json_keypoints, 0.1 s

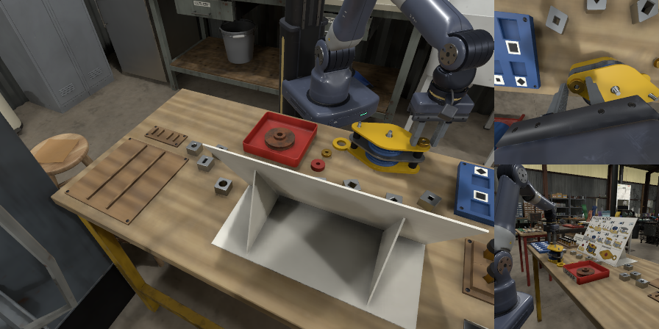R 533 -49 99, 1 -1 -100, -46 -89 0, 36. Camera 916 -630 607, -67 22 -70, 36 93 -6
{"arm": {"points": [531.9, -48.3, 219.1, 545.8, -24.1, 99.1, 519.8, -74.1, 99.2]}}

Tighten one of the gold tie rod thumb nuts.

{"arm": {"points": [532.7, -48.8, 219.6, 540.5, -42.8, 99.6, 525.9, -56.9, 99.6]}}
